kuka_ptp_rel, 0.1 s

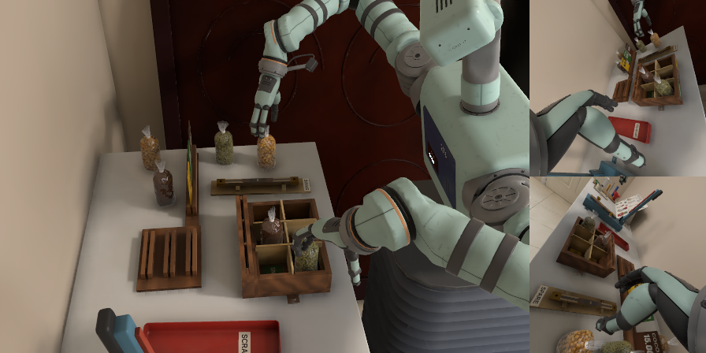R joints 79 98 -59 126 126 -57 2, 443 -231 159, 0 1 -100, 53 85 1, 58, tips 13 4 105, 18 75 105, 3 75 105. L joints 75 117 -40 131 141 -65 13, 396 266 251, 1 0 -100, -71 71 -1, 81, tips 13 10 103, 18 -89 104, 3 -89 106. Torso joints 166. Base. Camera 545 837 923, -7 -76 -65, -100 9 0

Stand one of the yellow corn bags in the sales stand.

R: PTP_REL {A1 -2.16, A2 2.25, A3 -0.24, A4 -1.10, A5 2.73, A6 0.95, A7 -5.56}
R: GRIP(58.4)
